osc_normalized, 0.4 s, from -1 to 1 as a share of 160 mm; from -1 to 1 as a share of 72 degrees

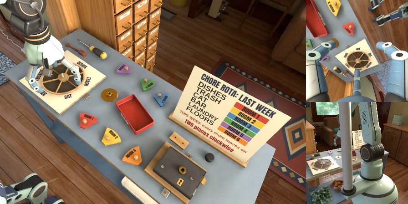R 381 18 230, -1 1 -100, -50 87 1, 107, tips 0 -64 147, 52 30 147, -52 30 147. Base. Camera 216 -438 724, 48 29 -83, 62 -78 8

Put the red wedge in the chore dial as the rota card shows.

[0.011, -0.345, -0.632, 0.004, -0.006, 0.338, -0.07, 0.000, 0.062, 0.000, -0.079, -0.045, 0.000, 0.079, -0.044, 0.000, 0.000, 0.000, 0.000]
